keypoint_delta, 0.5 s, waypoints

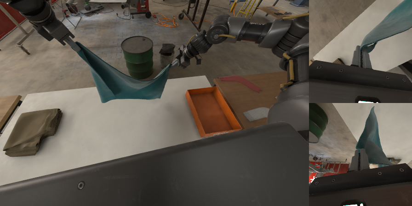R 109 424 538, -53 81 23, -3 26 -97, 3. L -318 232 411, -1 93 37, 73 26 -63, 3. Base. Head -12 58. Camera 777, 0 85 53, 100 0 0

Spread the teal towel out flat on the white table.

R496436486539515514541516524 L471535512483498505500496506 B500500500 E501500
